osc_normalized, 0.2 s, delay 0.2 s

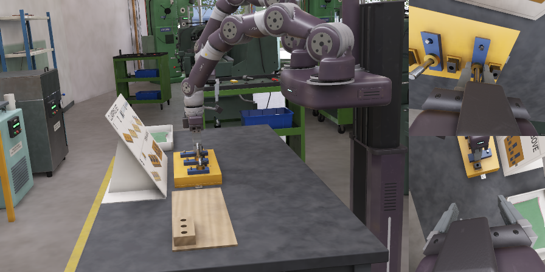R 411 -338 202, 7 48 -87, 100 -3 6, 94. L 447 -137 64, -1 0 -100, 4 -100 0, 27. Base. Camera 445 1486 506, -2 -97 -24, -100 3 -6

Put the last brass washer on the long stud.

[0.000, 0.000, 0.000, 0.000, 0.000, 0.000, -1.00, 0.000, 0.000, 0.012, 0.000, 0.000, 0.000, 0.58, 0.000, 0.000, 0.000]
